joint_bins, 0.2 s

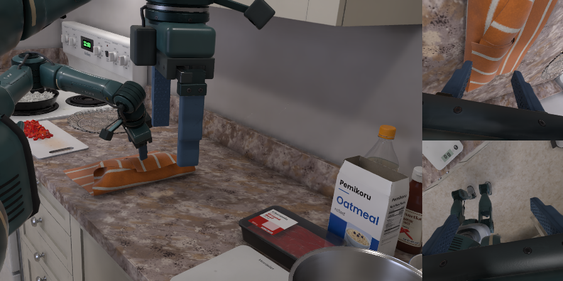R joints -7 138 44 95 -36 108 -143, 322 -264 1331, 0 0 -100, 0 -100 0, 110. L joints 112 75 -113 121 -117 100 57, 410 436 1031, 19 52 -83, -30 84 46, 61. Torso joints 419. Base. Camera 203 -710 1499, 32 88 -35, 94 -32 7

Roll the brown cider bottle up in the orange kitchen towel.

128 128 128 128 128 128 128 255 122 119 123 127 120 132 135 142 128 128 128 128
